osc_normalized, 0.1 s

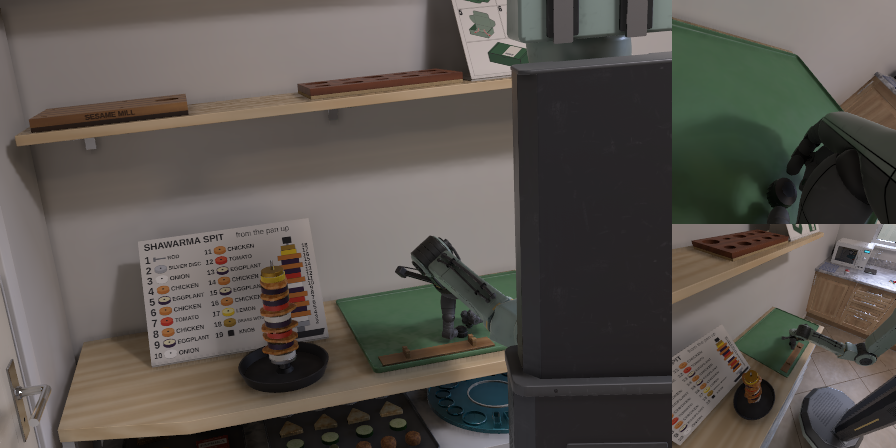R 506 168 890, 0 0 -100, 78 -63 0, 24, tips 22 26 129, 22 87 130, 8 53 89, -14 48 80. Base. Camera -1034 226 1617, 95 13 -28, 11 -99 -9

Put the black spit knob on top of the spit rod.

[0.001, -0.002, -0.007, 0.000, 0.000, 0.000, 0.70, 0.000, 0.000, 0.000, 0.000, 0.000, 0.000, 0.000, 0.000, 0.000, 0.000, 0.000, 0.000, 0.000, 0.000, 0.000]
